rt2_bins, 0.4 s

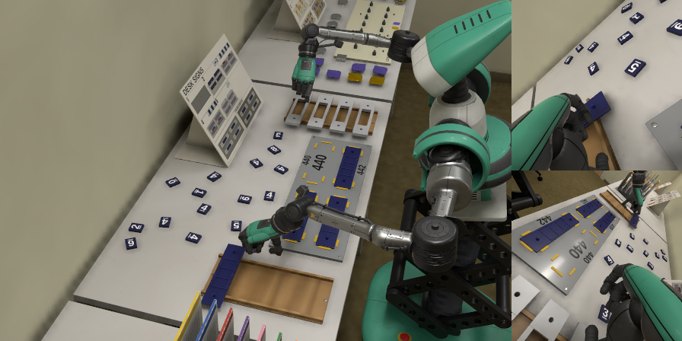R 545 -253 908, -2 -1 -100, -11 99 -1, 30, tips 16 16 107, 16 77 107, 6 44 74, -10 40 66, -21 39 60. L 514 421 825, 0 1 -100, -100 1 0, 27, tips 17 -18 107, 16 -77 108, 6 -43 74, -10 -40 66, -21 -39 60. Base. Camera 186 1548 2023, 23 -75 -62, -96 -29 0

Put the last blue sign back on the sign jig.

0 128 128 128 128 128 128 177 128 128 128 128 128 128 128 128 128 128 128 128 128 128 128 128 128 128 128 128 128 182 128 128 128 128 128 128 128 128 128 128 128 128 128 128 128 173 168 129
